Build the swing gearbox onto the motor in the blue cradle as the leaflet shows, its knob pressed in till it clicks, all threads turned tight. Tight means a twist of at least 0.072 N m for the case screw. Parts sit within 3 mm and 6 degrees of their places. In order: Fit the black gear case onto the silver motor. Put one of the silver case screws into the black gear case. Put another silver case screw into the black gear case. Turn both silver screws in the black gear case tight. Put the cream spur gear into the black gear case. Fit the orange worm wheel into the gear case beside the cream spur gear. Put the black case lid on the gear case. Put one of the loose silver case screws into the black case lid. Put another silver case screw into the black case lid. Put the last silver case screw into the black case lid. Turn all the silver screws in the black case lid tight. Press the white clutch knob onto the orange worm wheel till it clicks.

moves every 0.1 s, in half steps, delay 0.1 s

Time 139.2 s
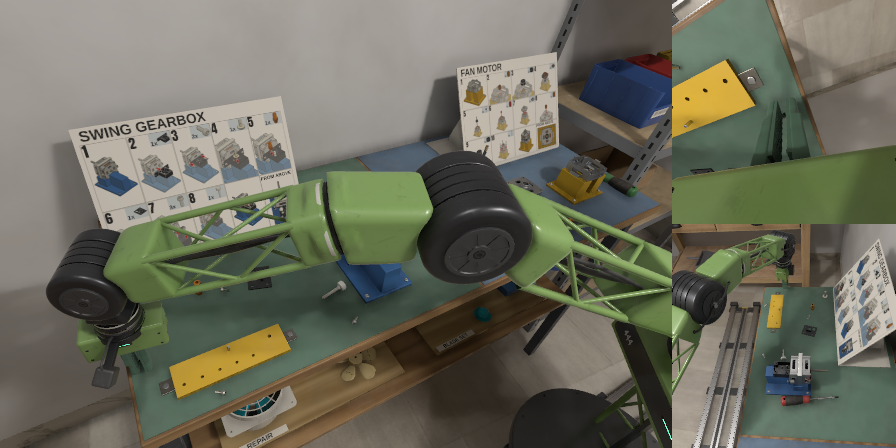C542 R433667336500600500406501466008e545574342

R598478558505496497500
R609474565507494496500
R611474569509494495500
R613472568510492494500
R613472568510492494500
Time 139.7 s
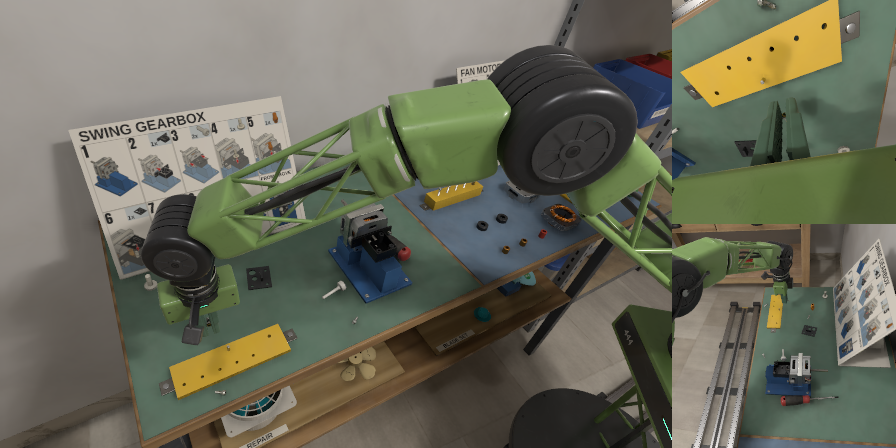C542 R460660353502600506408504461008e562545350

R611474569510492494500
R611474569512492493500
R611474569513492495500
R611472569511492496500
R611472569510492494500
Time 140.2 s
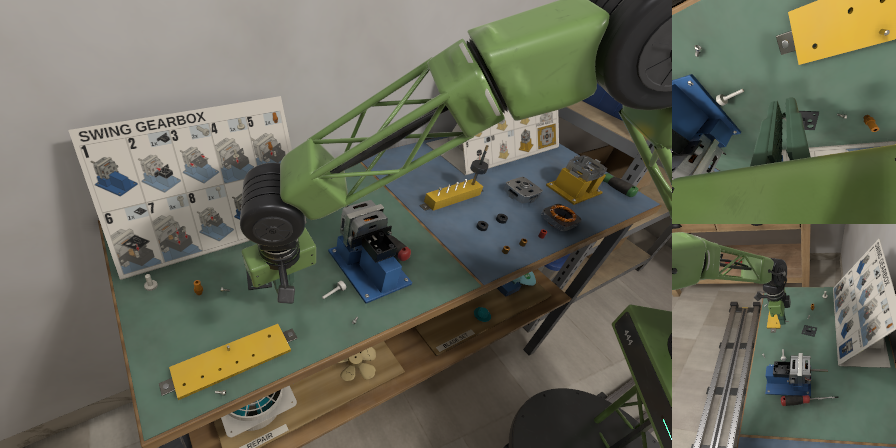C542 R491653372505599516411512455008e581522357

R607474566509494495500
R598478563507494496500
R587484555507496496500
R568500543505498497500
R548516530503498498500
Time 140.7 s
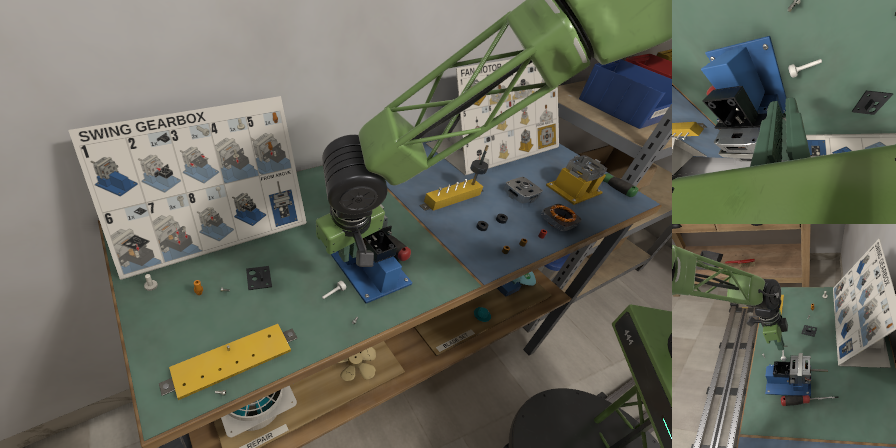C542 R519647389507597524415518451008e599507363

R524526516
R507526503
R500516500
hold
hold
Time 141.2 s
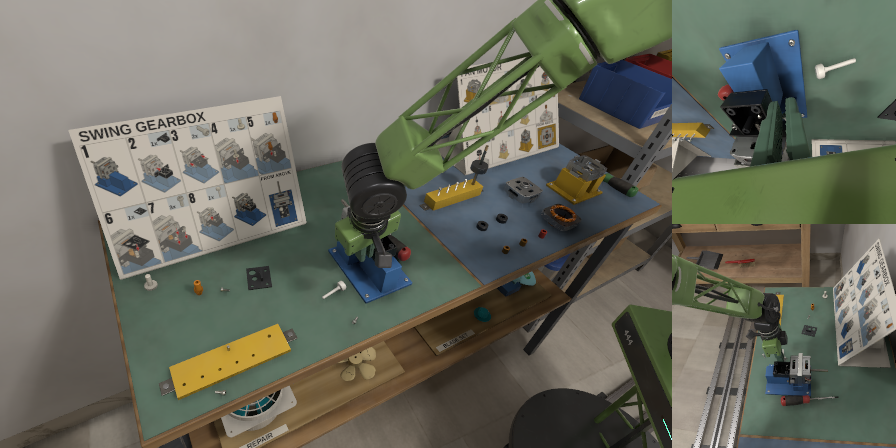C542 R526652393507596525415520450008e600507365

hold
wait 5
R496502505
R493502509497500499500
R493500511
R495500510
